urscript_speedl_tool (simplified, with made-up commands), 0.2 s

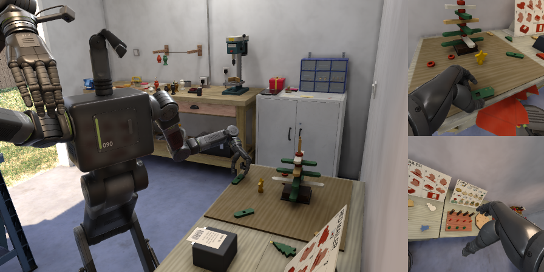R -311 136 617, 0 100 0, 60 0 -80, 96, tips 15 -12 123, 21 106 124, 4 106 125, -13 107 122, -28 104 102. L 144 691 1416, -32 79 -52, -85 0 52, 26, tips 15 -18 124, 15 -76 125, 7 -44 74, -10 -40 66, -22 -39 60. Base. Camera 739, -1 33 94, 100 4 0

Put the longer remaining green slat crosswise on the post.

right: speedl(in_tool([0.000, 0.000, 0.000, 0.00, 0.00, 0.00]), a=5)
right: rq_move(0)
right: set_thumb([0.000, 0.000, 0.000])
right: set_index([0.000, 0.000, 0.000])
right: set_middle([0.000, 0.000, 0.000])
right: set_ring([0.000, 0.000, 0.000])
right: set_little([0.000, 0.000, 0.000])
left: speedl(in_tool([-0.001, 0.004, 0.004, -0.01, 0.00, 0.02]), a=5)
left: rq_move(185)
left: set_thumb([0.000, 0.000, 0.000])
left: set_index([0.000, 0.000, 0.000])
left: set_middle([0.000, 0.000, 0.000])
left: set_ring([0.000, 0.000, 0.000])
left: set_little([0.000, 0.000, 0.000])
set_base([0.000, 0.000, 0.00])
